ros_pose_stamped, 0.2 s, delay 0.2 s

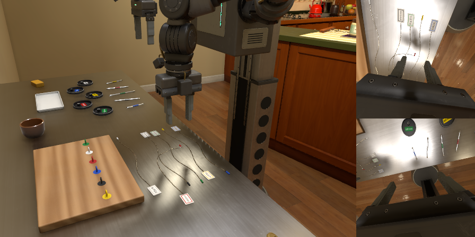R 448 90 246, 0 0 -100, 0 -100 0, 110. L 475 415 86, -1 0 -100, -100 0 1, 47. Camera 791 1067 410, -40 -82 -41, -90 43 0
right_pose: {position: {x: 0.4484, y: 0.0902, z: 0.2456}, orientation: {x: 1.000, y: 0.000, z: 0.000, w: 0.000}}
right_gripper: {position: 0.1100}
left_pose: {position: {x: 0.4750, y: 0.4152, z: 0.0857}, orientation: {x: 0.706, y: -0.708, z: -0.004, w: 0.001}}
left_gripper: {position: 0.0470}

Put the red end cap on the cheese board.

right_pose: {position: {x: 0.4482, y: 0.0900, z: 0.2456}, orientation: {x: 1.000, y: 0.000, z: 0.000, w: 0.000}}
left_pose: {position: {x: 0.4761, y: 0.4141, z: 0.0291}, orientation: {x: 0.722, y: -0.692, z: -0.001, w: 0.001}}
left_gripper: {position: 0.0100}
